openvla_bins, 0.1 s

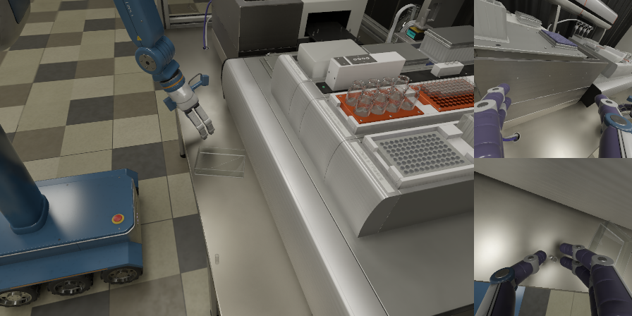R -92 -78 874, 40 68 61, 50 40 -77, 20, tips 0 -19 146, 12 18 147, -12 18 147. L -148 -588 1065, 86 50 4, -24 48 -85, 126, tips 0 75 145, 12 -74 147, -12 -74 147. Camera 589, 3 -71 -70

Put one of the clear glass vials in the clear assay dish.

128 128 128 128 128 128 20 128 130 128 128 126 128 128 126 128 128 128 128 128 128 128 255 128 128 128 128 128 128 128 128 128
